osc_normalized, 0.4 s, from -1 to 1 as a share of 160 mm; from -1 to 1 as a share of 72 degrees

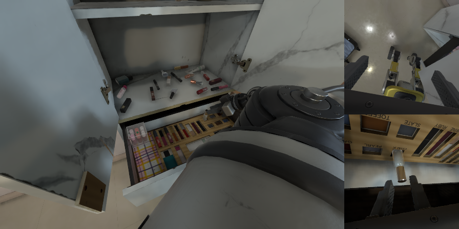R 227 -528 902, 71 3 -71, -5 100 0, 28. L 385 165 1270, 0 -2 -100, 9 -100 2, 110. Base. Head -50 45. Camera 92 -62 1313, 45 -54 -71, -77 -64 0

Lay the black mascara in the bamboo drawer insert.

[0.068, 0.039, 0.490, 0.084, 0.068, 0.026, 0.49, 0.000, 0.000, 0.000, 0.000, 0.000, 0.000, -1.00, 0.000, 0.000, 0.000, 0.000, 0.000]
